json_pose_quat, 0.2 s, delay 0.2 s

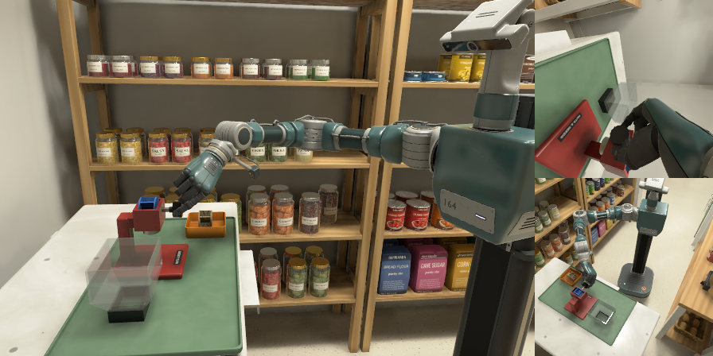R 661 -273 150, 69 -19 -70, 26 96 -1, 18, tips 15 24 124, 15 69 125, 6 45 63, -10 42 56, -22 41 51. Base. Camera 776 532 470, -36 -88 -30, -93 38 2
{"arm": {"position": [0.661, -0.273, 0.150], "rotation": [0.384, 0.121, 0.914, -0.054], "gripper": 0.018, "thumb": [0.015, 0.024, 0.124], "index": [0.015, 0.069, 0.125], "middle": [0.006, 0.045, 0.063], "ring": [-0.010, 0.042, 0.056], "little": [-0.022, 0.041, 0.051]}, "base": [0.000, 0.000, 0.000]}

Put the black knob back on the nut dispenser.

{"arm": {"position": [0.671, -0.276, 0.150], "rotation": [0.385, 0.121, 0.913, -0.055], "gripper": 0.003, "thumb": [0.016, 0.037, 0.121], "index": [0.017, 0.056, 0.122], "ring": [-0.010, 0.042, 0.057], "little": [-0.021, 0.041, 0.051]}}
